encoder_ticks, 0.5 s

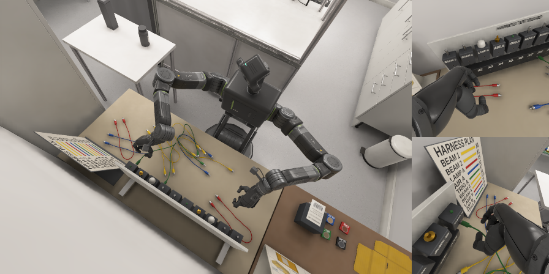R joints 128 37 -110 82 -106 95 -45, 644 -303 169, 39 11 -92, 5 -99 -9, 12, tips 16 28 106, 17 67 108, 7 43 71, -10 41 62, -22 39 56. L joints 117 58 -92 104 -93 59 -118, 568 192 158, -1 -44 -90, -100 -5 4, 16, tips 17 -25 107, 17 -68 108, 6 -44 75, -10 -40 66, -21 -39 60. Torso joints 173. Base. Camera 820 72 1105, -42 -16 -89, -51 85 9
3502,2469,795,2978,842,3129,1538,12,16,28,106,17,67,108,7,43,71,-10,41,62,-22,39,56,3374,2707,1006,3231,993,2723,702,16,17,-25,107,17,-68,108,6,-44,75,-10,-40,66,-21,-39,60,173,0,0,2048

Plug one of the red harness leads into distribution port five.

3626,2576,841,3157,889,3155,1346,12,17,28,106,17,66,108,6,43,74,-10,41,66,-21,39,60,3161,2655,1039,3054,1168,2549,301,16,17,-25,107,17,-68,108,6,-44,75,-10,-40,66,-21,-39,60,174,0,0,2048
